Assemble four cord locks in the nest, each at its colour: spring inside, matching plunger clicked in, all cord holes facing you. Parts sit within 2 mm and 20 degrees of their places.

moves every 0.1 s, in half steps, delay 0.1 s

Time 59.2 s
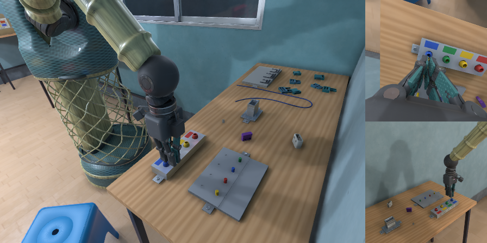C535 R481598350499600499562501579004e410456399

R499504503
hold
hold
hold
R501504502
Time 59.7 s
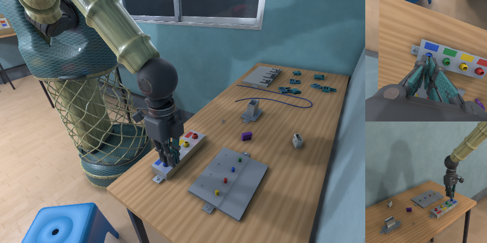C535 R481599350499600499561501579004e410456399

R501510502
R501510502
R501506502
R500502500500498500500
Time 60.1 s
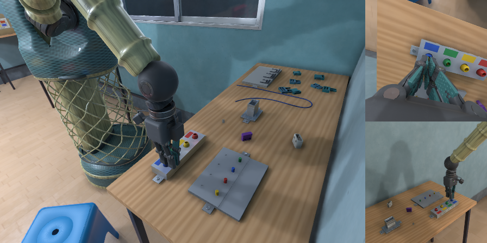C535 R481601350499600499561501579004e411457398

hold
hold
R499498503
R499498503500500500510
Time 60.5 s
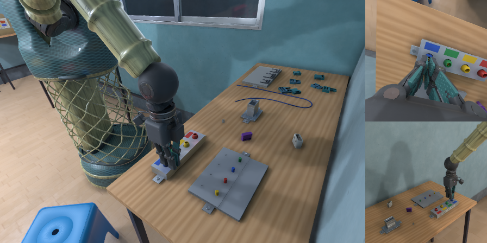C535 R481601350499600500560501580004e411457398

R501498502500500500509
hold
hold
hold
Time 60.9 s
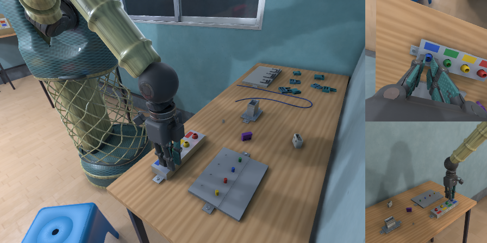C535 R481601350499600500560501580015e411457398

hold
R498482501
R500468500
R511466500500490500500
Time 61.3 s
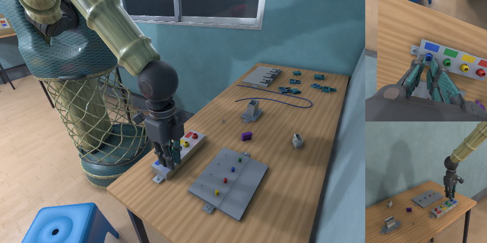C535 R481599350499600500560501580015e410457398

R525476498500478500503
R544486491500468500500
R559490485500464500500
R572494480500462500500e524548486
